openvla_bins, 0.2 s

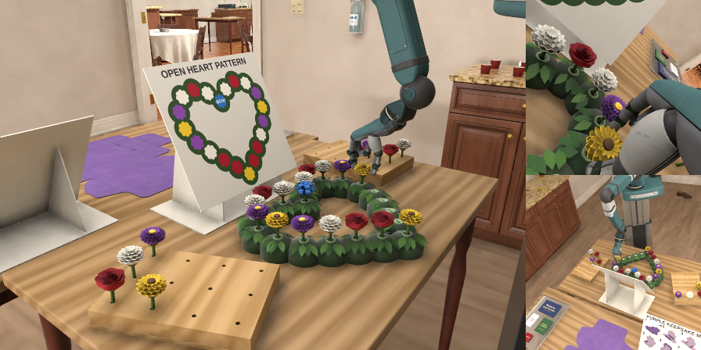R 257 -21 1150, 0 92 38, -70 -27 66, 26, tips 15 17 125, 15 73 126, 7 44 66. Camera 506, -1 -93 -38

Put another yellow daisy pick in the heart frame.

128 128 128 128 128 127 31 128 127 128 128 129 128 128 128 128
